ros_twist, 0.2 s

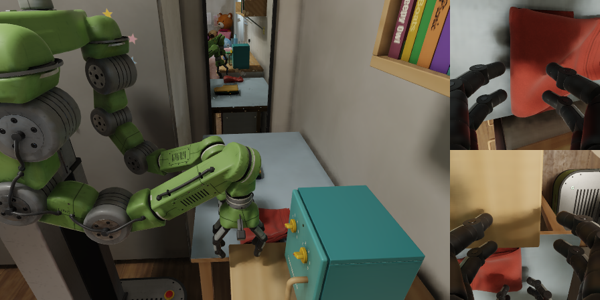R 447 -175 897, 0 0 -100, -100 0 0, 70, tips 18 -43 147, 18 43 147, -18 43 147, -18 -43 147. L 467 23 832, 31 1 -95, 95 0 31, 44, tips 19 30 146, 18 -30 146, -18 -30 147, -18 30 146. Base. Camera 407 -654 1444, 2 88 -48, 100 -4 -2

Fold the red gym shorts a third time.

right_twist: {linear: {x: -0.013, y: -0.002, z: -0.002}, angular: {x: 0.02, y: 0.02, z: -0.01}}
right_gripper: {position: 0.070}
right_thumb: {thumb_x: 0.000, thumb_y: 0.000, thumb_z: 0.000}
right_index: {index_x: 0.000, index_y: 0.000, index_z: 0.000}
right_middle: {middle_x: 0.000, middle_y: 0.000, middle_z: 0.000}
right_ring: {ring_x: 0.000, ring_y: 0.000, ring_z: 0.000}
left_twist: {linear: {x: 0.005, y: -0.033, z: -0.027}, angular: {x: -0.01, y: -0.10, z: -0.04}}
left_gripper: {position: 0.044}
left_thumb: {thumb_x: 0.000, thumb_y: 0.000, thumb_z: 0.000}
left_index: {index_x: 0.000, index_y: 0.000, index_z: 0.000}
left_middle: {middle_x: 0.000, middle_y: 0.000, middle_z: 0.000}
left_ring: {ring_x: 0.000, ring_y: 0.000, ring_z: 0.000}
cmd_vel: {linear: {x: 0.000, y: 0.000}, angular: {z: 0.00}}
